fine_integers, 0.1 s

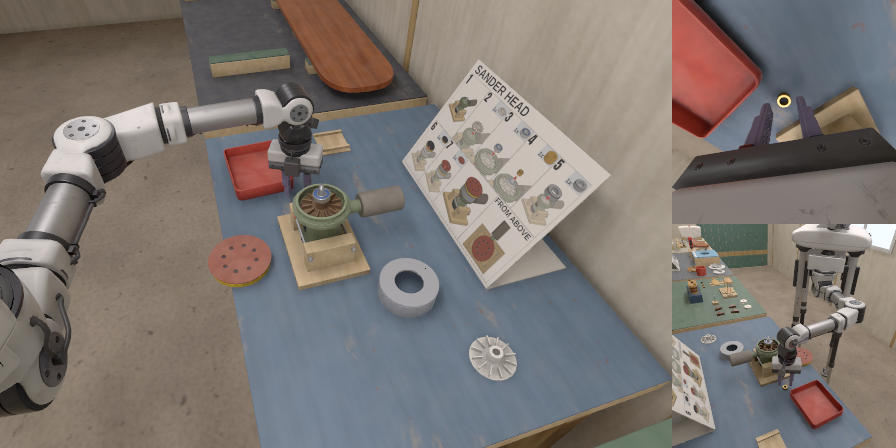R 838 -57 838, 0 1 -100, 26 -97 -1, 34. Base. Camera 184 -419 1512, 64 26 -73, 40 -92 3
83817,-5700,83784,-31078,-4061,52,3355,0,0,0

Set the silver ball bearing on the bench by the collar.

83890,-5688,88905,-31080,-4067,60,4655,20,-5,0
